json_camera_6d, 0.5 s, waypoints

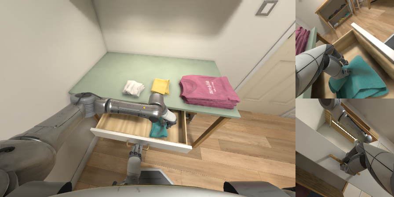R -63 284 612, 15 -32 94, 9 -94 -33, 0, tips 18 46 133, 24 54 135, 6 50 132, -11 54 131. L 121 182 680, -13 63 76, -98 -20 1, 6, tips 16 -33 135, 26 -55 136, 1 -56 137, -12 -51 131. Base. Head 0 49. Camera 1329, 0 -66 -75
{"right": {"position": [-0.063, 0.284, 0.612], "rotation": [-0.984, -0.132, 0.117, 0.087, -0.940, -0.331], "gripper": 0.000, "thumb": [0.018, 0.046, 0.133], "index": [0.024, 0.054, 0.135], "middle": [0.006, 0.050, 0.132], "ring": [-0.011, 0.054, 0.131]}, "left": {"position": [0.121, 0.182, 0.680], "rotation": [-0.158, 0.747, -0.646, -0.979, -0.202, 0.007], "gripper": 0.006, "thumb": [0.016, -0.033, 0.135], "index": [0.026, -0.055, 0.136], "middle": [0.001, -0.056, 0.137], "ring": [-0.012, -0.051, 0.131]}, "base": [0.000, 0.000, 0.000], "head": [0.000, 0.851]}

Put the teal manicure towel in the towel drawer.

{"right": {"position": [-0.063, 0.284, 0.610], "rotation": [-0.984, -0.133, 0.117, 0.088, -0.940, -0.330], "gripper": 0.000, "thumb": [0.020, 0.077, 0.117], "index": [0.020, 0.035, 0.125], "middle": [0.005, 0.045, 0.130], "ring": [-0.011, 0.051, 0.130]}, "left": {"position": [0.135, 0.187, 0.684], "rotation": [-0.166, 0.742, -0.649, -0.981, -0.191, 0.032], "gripper": 0.000, "thumb": [0.021, -0.074, 0.117], "index": [0.019, -0.032, 0.125], "middle": [0.005, -0.042, 0.130], "ring": [-0.011, -0.052, 0.131]}, "base": [0.000, 0.000, 0.000], "head": [-0.003, 0.851]}
